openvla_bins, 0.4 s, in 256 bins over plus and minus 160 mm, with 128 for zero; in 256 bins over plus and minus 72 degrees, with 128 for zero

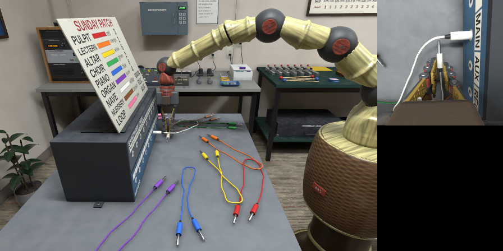R -89 27 1061, 1 97 25, -100 0 4, 12. Base. Camera 494, -1 -91 -42

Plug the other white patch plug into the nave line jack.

134 86 120 128 134 131 0 128 128 128
